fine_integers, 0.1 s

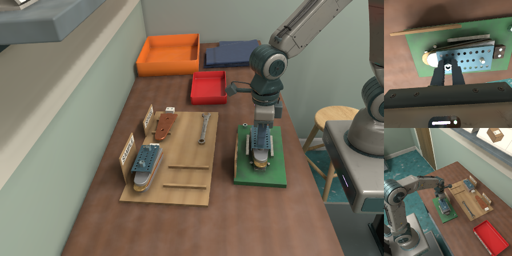R 426 128 87, 1 1 -100, -11 -99 -1, 13. Base. Camera 525 823 617, 11 -81 -58, -99 -8 -7
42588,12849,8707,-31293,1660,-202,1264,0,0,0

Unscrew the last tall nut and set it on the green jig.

42475,12792,8915,-30812,-6047,-131,664,4,0,-1
